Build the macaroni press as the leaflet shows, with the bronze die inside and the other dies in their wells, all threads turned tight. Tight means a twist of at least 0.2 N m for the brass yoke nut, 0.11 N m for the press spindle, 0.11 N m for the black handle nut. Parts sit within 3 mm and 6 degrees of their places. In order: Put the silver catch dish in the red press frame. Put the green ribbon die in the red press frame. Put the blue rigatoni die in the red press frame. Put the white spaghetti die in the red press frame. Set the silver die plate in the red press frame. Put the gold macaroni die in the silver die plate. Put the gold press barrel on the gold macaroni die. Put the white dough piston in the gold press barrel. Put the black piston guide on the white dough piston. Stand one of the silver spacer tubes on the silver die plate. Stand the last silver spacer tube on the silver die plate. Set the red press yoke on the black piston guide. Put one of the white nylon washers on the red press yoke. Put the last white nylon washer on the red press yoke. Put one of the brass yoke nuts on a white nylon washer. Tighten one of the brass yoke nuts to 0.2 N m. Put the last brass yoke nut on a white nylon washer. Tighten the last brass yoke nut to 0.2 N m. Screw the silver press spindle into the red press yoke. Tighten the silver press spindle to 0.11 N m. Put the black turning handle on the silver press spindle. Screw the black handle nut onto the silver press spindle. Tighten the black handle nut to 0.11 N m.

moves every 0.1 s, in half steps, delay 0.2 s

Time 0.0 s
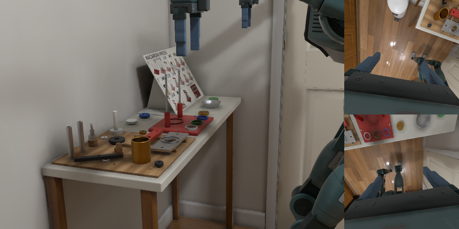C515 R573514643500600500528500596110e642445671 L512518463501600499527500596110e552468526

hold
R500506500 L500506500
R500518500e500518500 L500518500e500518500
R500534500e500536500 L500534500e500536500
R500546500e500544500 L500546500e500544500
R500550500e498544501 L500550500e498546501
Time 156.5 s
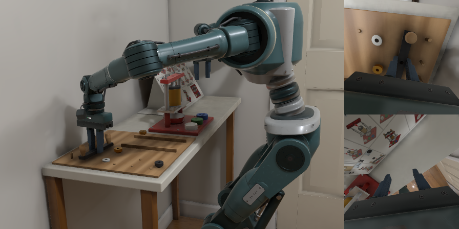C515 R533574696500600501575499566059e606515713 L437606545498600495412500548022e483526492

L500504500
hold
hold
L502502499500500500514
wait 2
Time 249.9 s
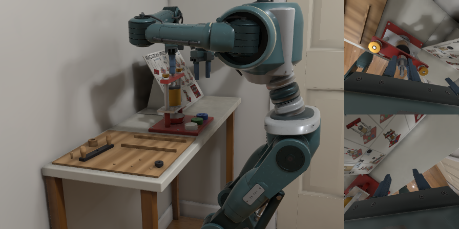C515 R533574696500600501575499566059e606514713 L499555628499600500523500597027e478511556

L499506503500600500500
L499506503500600500500
L499506503500598500500
L499506503500598500500
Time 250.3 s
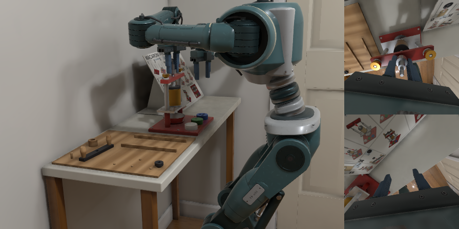C515 R533574696500600501575499566059e606514713 L499555628499600500578500563027e478512556

L501506502500590500500
L501506502500558500500
L501506502500522500500
hold
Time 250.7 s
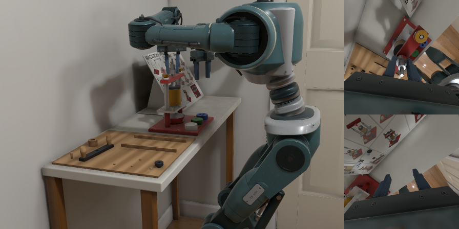C515 R533574696500600501575499566059e606514713 L499555628500600500600500491027e478512557

hold
L501506502500454500510
L501506502500406500500
L499504503500390500500
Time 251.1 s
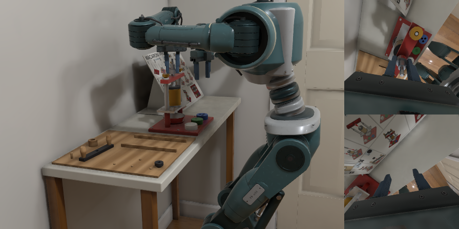C515 R533574696500600501575499566059e606514713 L499555628500600500600500491027e478512557

L498500501500390500500
L500500500500390500500
L500500500500392500500
L500498500500390500500
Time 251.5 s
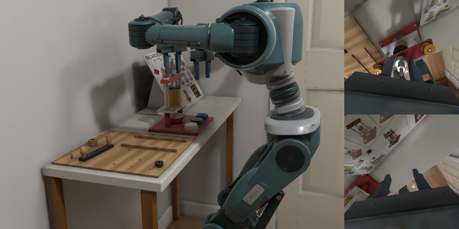C515 R533574696500600501575499566059e606514713 L499556628499600500574500567037e478512557

L500498500500392500500
L500500500500392500500
L500500500500392500500
L499500498500390500500
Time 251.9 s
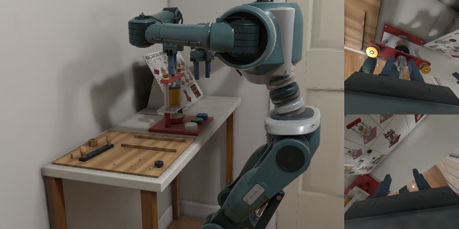C515 R533574696500600501575499566059e606514713 L499556628499600500501500600037e478510556

L499500498500390500500
L500500500500392500500
L501500502501392502500
L500500500501392502500
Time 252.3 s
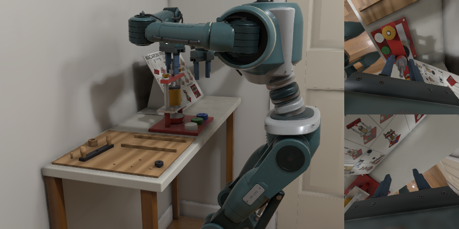C515 R533574696500600501575499566059e606514713 L499556628498600500426499567037e479509556

L500500500500390500500
L500500500500390500500
L500500500500392500500
L499500498500390500500
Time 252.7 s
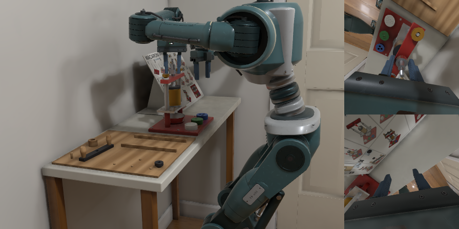C515 R533574696500600501575499566059e606514713 L499556628498600499400498490037e479507557

L499498498500390500500
L500498500500392500500
L500500500500390500500
L502502499500390500500
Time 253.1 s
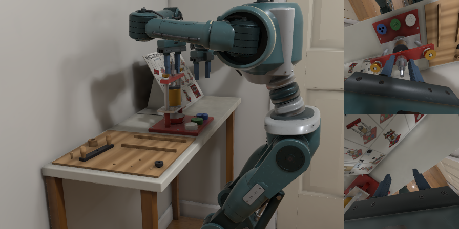C515 R533574696500600501575499566059e606514713 L499556628499600498440498420037e479506557

L500500500500392500500
L500498500500392500500
L501500502500390500500
L502500499500392500500
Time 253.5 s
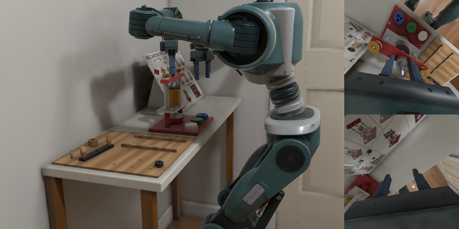C515 R533574696500600501575499566059e606514713 L499556628499600499520499402037e479504556

L500500500500406500482
L500500500500484500500
L500500500500568500500
L500500500500602500500
